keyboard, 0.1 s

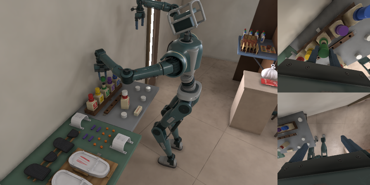R 13 522 1763, 0 100 0, 42 0 91, 110. L -274 785 1290, 0 100 1, 97 0 24, 33. Base. Camera 985, 1 58 81, 100 -1 0

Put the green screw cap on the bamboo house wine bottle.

L> x33
